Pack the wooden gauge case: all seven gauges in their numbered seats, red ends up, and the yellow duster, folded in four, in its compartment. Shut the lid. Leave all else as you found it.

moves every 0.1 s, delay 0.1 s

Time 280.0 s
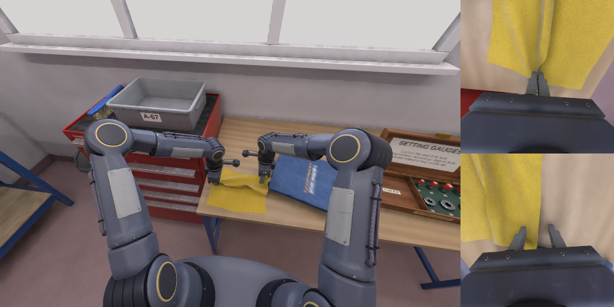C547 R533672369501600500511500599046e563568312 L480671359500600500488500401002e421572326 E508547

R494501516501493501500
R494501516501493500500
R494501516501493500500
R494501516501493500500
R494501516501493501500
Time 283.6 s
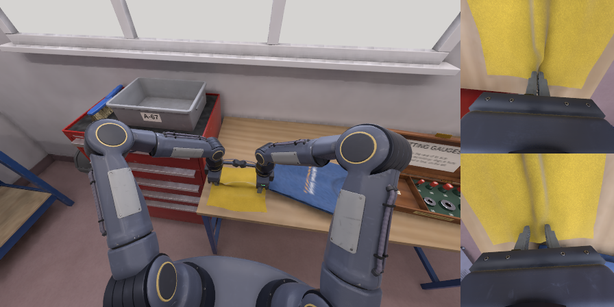C547 R529672353500600500514500599030e563560306 L480671359500600500488500401002e422573326 E508547

R500502499500500500490
R500502499500500500490
R500502499500500500490
hold
R500502499500500500491
R501502499500500500495
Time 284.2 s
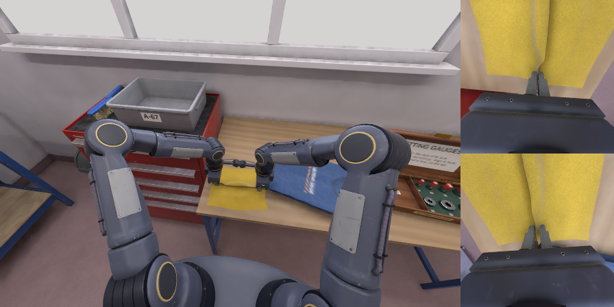C547 R529672353500600500514500599009e563560306 L480671359500600500488500401002e422573326 E508547

R501502499500500500495
R500502498500500500495
hold
R500502498
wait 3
R501489498 L500487499
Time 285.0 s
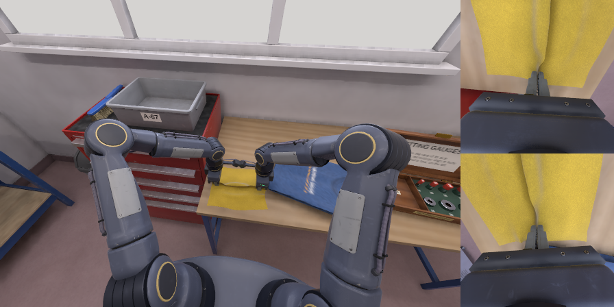C547 R529672353501600500514500599002e562560306 L480671359500600500488500401002e421573326 E508547

R502476498 L499474499
R502461498 L498461499
R501456499 L498456500
R499455503 L496455502e494486485
R496457509500497500500 L493457504500498500500
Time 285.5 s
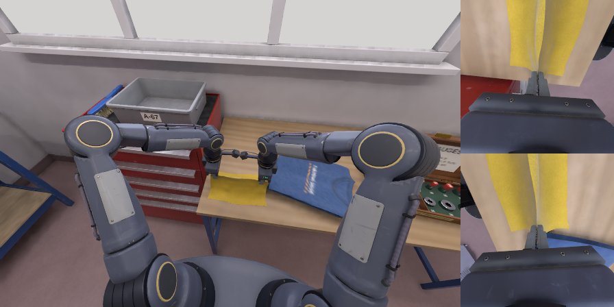C547 R529656353500600500514500599002e565555299 L479654360500600501488501401002e420566320 E508547

R493469520500489500500 L490469500500489500500
R491480531500480500500 L490480495500479500500
R487489538500475500500 L489489494499475500500
R483491541500473500500 L489490496499474500500
R480492541500474500500 L490491497500474500500
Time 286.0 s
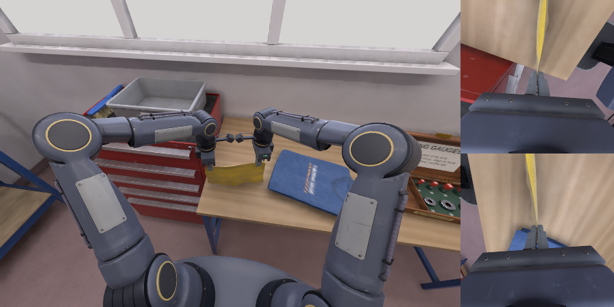C547 R524643368500600500484500599002e563557302 L474642359500600500518500402002e418558311 E508547

R477491542501474500500 L492491498500474500500
R475492541501474500500 L494492499500474500500
R474492540501474500500 L496493500500474500500
R476495534501477500500 L500495499500477500500e502498499
R480498528501479500500 L504498497500479500500
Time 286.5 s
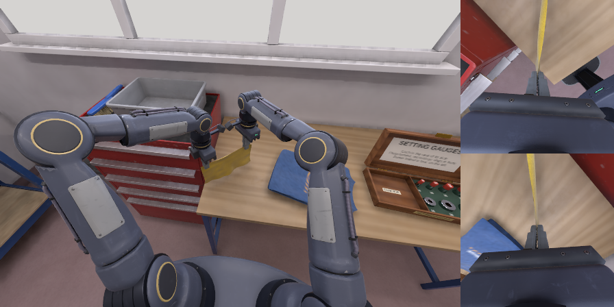C547 R512639389500600499441500581002e549574318 L471638359500600500561500420002e418554306 E508547

R493508512501486500500 L509507492500486500500
R508518494501493500500 L516518485500493500500
R520523483 L520524480
R522525480 L521526479
R521525480 L520526480
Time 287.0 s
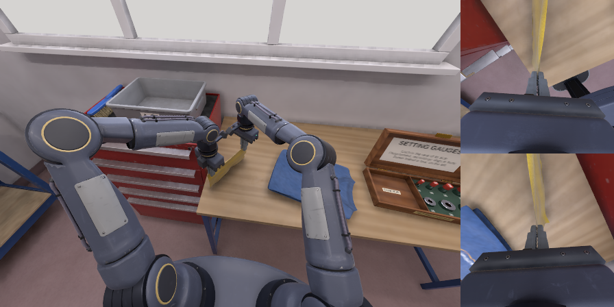C547 R513647390500600500428500569002e546580321 L478646353500600500573500432002e421554308 E508547

R520525481 L519525481
R520525480 L520525480
R520525481 L519525481
R521525480 L519525480
R520525480 L520525480e517511517
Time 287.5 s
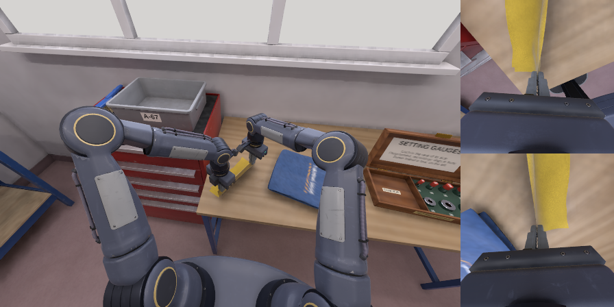C547 R523661380500600500428500569002e559574317 L488659343500600500573500432002e428557314 E508547

R519521481 L520522480
R519517482 L519518481
R519512482 L518512482
R517507483 L516507484
R511503489 L511503488
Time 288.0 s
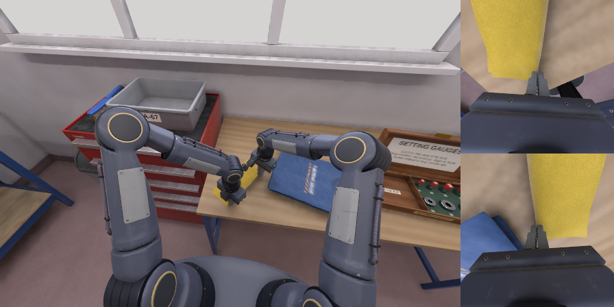C547 R533670371500600500428500570002e568572313 L497669334500600500573500432002e437560321 E508547

R505500495
R501499499
hold
R500500499500500500522 L500499499500500500522
hold
hold
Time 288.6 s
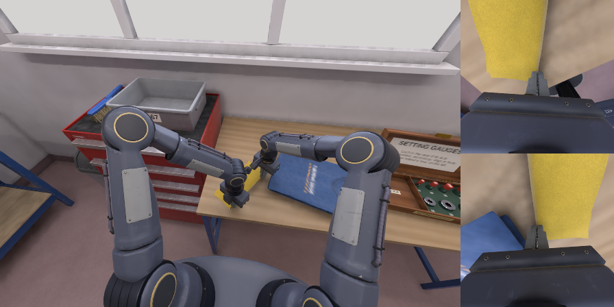C547 R535671369500600500428500570002e570571312 L499670332500600500573500432002e440560321 E508547

hold
hold
R499499499
hold
R505496494 L505496494
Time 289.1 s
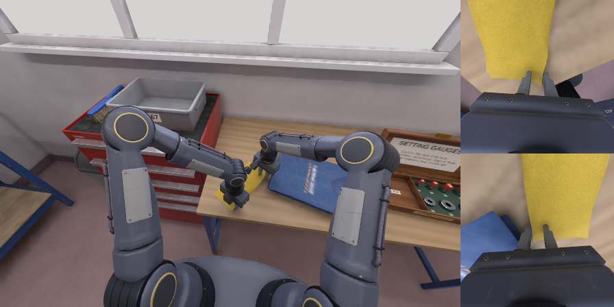C547 R535671369500600500428500569024e570571312 L499670332500600500573500432024e440560321 E508547

R513491487500500500540e513492490 L512491487500500500540
R513479485500501500540e514487485 L512480488500502500540
R508468489500503500540 L504469497500504501538
R500471492500512500540 L492472513500513500500
R497484492500524500534 L480486528500524500500
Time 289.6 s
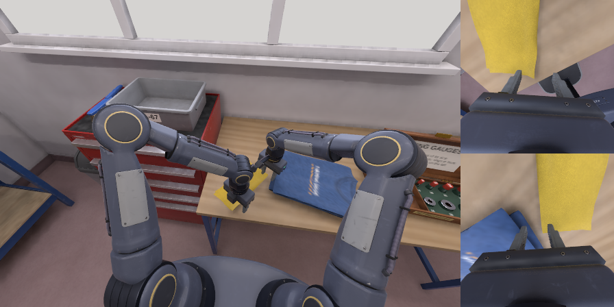C547 R539661364500600501431499572050e574565306 L503660329500600500570500428064e440557318 E508547

R495494491499531500500 L474496538500531500500e472514508
R494497491500533500500 L474499540500533500500e474518510
R491498488500533500500 L480499538500533500500
R488498484500532500500 L488500534501533500500
R486498482500533500500 L495500532501534500500
